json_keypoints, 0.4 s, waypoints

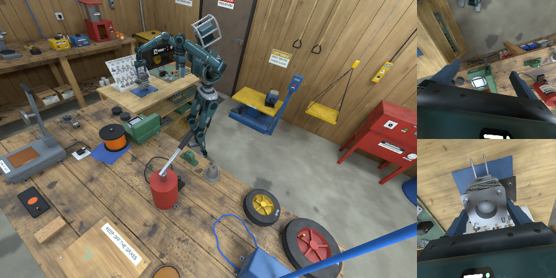R 577 -307 1063, 2 -1 -100, 86 50 1, 84. L 390 357 1351, 0 0 -100, 0 100 0, 110. Base. Camera 767 1512 1887, -37 -62 -69, -90 41 12
{"right": {"points": [575.4, -305.2, 1183.0, 532.7, -332.7, 1062.5, 622.2, -280.7, 1063.4]}, "left": {"points": [389.5, 357.3, 1470.9, 389.9, 422.0, 1350.8, 390.2, 292.0, 1351.1]}, "base": [0.0, 0.0, 0.000]}

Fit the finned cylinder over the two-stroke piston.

{"right": {"points": [574.1, -306.3, 1172.9, 536.1, -331.4, 1052.5, 616.8, -284.8, 1053.4]}, "left": {"points": [389.2, 357.2, 1471.1, 389.6, 421.9, 1350.9, 389.9, 291.9, 1351.3]}, "base": [-0.1, -0.1, 0.000]}
